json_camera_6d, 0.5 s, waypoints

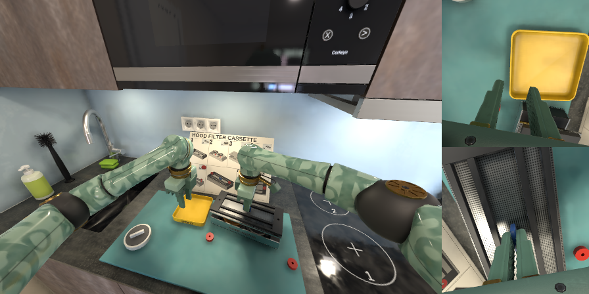R 96 218 538, 2 90 44, -40 41 -82, 5. L -127 192 528, 0 89 45, 40 -41 82, 30. Base. Camera 538, 0 -89 -45
{"right": {"position": [0.096, 0.218, 0.538], "rotation": [0.917, 0.160, -0.365, -0.398, 0.412, -0.819], "gripper": 0.005}, "left": {"position": [-0.127, 0.192, 0.528], "rotation": [-0.918, -0.177, 0.356, 0.397, -0.415, 0.819], "gripper": 0.030}, "base": [0.000, 0.000, 0.000]}

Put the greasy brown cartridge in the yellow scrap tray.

{"right": {"position": [0.095, 0.210, 0.534], "rotation": [0.918, 0.159, -0.364, -0.397, 0.413, -0.820], "gripper": 0.000}, "left": {"position": [-0.127, 0.192, 0.528], "rotation": [-0.918, -0.177, 0.356, 0.397, -0.415, 0.819], "gripper": 0.030}, "base": [0.000, 0.000, 0.000]}
